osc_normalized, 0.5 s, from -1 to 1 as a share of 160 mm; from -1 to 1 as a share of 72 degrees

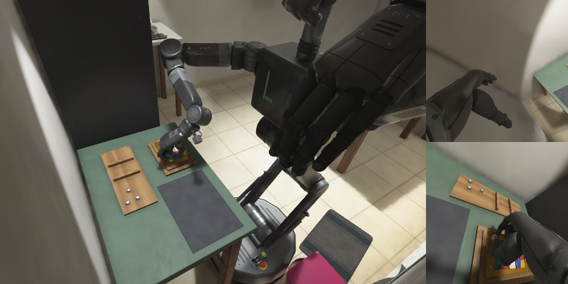R 422 -151 39, 3 -1 -100, 93 -36 3, 4, tips 18 33 106, 18 59 108, 6 45 65, -10 42 58, -21 41 53. L 456 401 578, 0 0 -100, -100 0 0, 96, tips 15 12 123, 21 -106 124, 4 -106 125, -13 -107 122, -28 -104 102. Base. Camera 689 528 756, -43 -63 -65, -85 52 6

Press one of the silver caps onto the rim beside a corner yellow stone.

[0.000, -0.001, -0.059, 0.000, 0.000, 0.000, 1.00, 0.000, 0.000, 0.000, 0.000, 0.000, 0.000, 0.000, 0.000, 0.000, 0.000, 0.000, 0.000, 0.000, 0.000, 0.000, 0.000, 0.000, 0.000, 0.000, 0.000, 0.000, -1.00, 0.000, 0.000, 0.000, 0.000, 0.000, 0.000, 0.000, 0.000, 0.000, 0.000, 0.000, 0.000, 0.000, 0.000, 0.000, 0.000, 0.000, 0.000]
